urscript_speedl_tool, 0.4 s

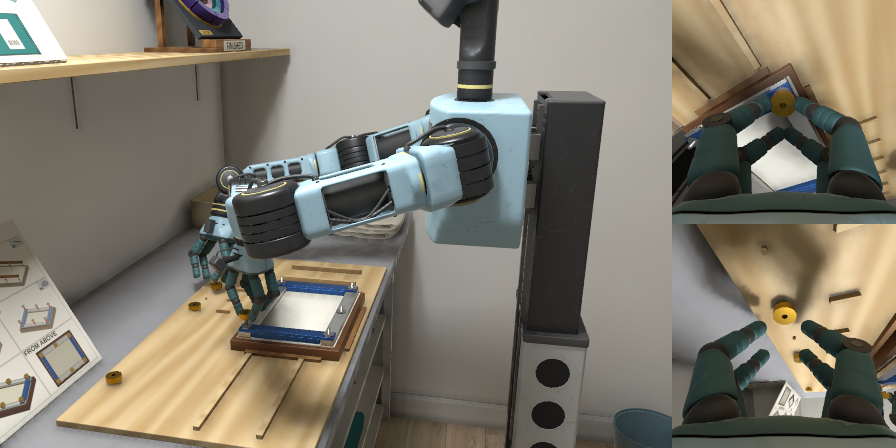R -287 529 1361, -18 91 -36, 89 0 -45, 35, tips 18 -26 131, 19 25 131, -19 25 131, -19 -25 131. L -158 499 1108, 0 100 0, -74 0 67, 20, tips 18 17 130, 19 -19 131, -19 -6 127, -19 7 127. Base. Camera 1403, 0 29 96, 100 0 0

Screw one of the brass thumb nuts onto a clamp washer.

speedl(in_tool([0.000, 0.000, 0.000, 0.00, 0.00, 0.00]), a=5) # right
rq_move(176) # right
set_thumb([0.000, 0.000, 0.000]) # right
set_index([0.000, 0.000, 0.000]) # right
set_middle([0.000, 0.000, 0.000]) # right
set_ring([0.000, 0.000, 0.000]) # right
speedl(in_tool([0.001, 0.001, 0.020, 0.00, 0.00, 0.00]), a=5) # left
rq_move(244) # left
set_thumb([0.000, 0.016, 0.008]) # left
set_index([0.000, -0.030, 0.012]) # left
set_middle([0.000, -0.008, 0.004]) # left
set_ring([0.000, 0.008, 0.004]) # left
set_base([0.000, 0.000, 0.000])
